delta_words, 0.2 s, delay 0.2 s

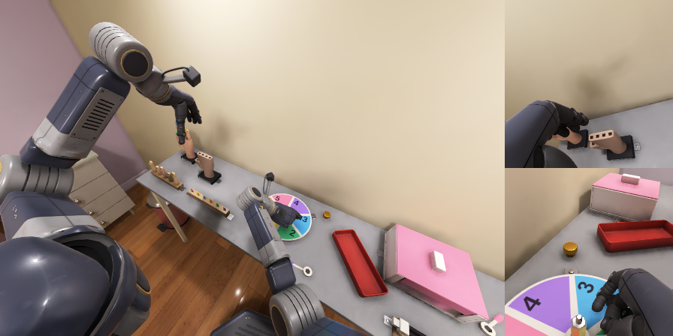R 145 618 384, 22 86 45, 89 0 -45, 23, tips 16 20 106, 16 74 107, 6 44 74, -10 41 65, -21 39 59. L -186 260 447, 0 100 0, -14 0 -99, 96, tips 15 12 123, 21 -106 124, 4 -106 125, -13 -107 122, -28 -104 102. Base. Camera 655, 0 68 73, 100 0 0

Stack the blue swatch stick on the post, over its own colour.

R right 57 up 24 near 72 cw 3t500500500i500500500m499500499r500499501l500500500 L right 0 B500500500
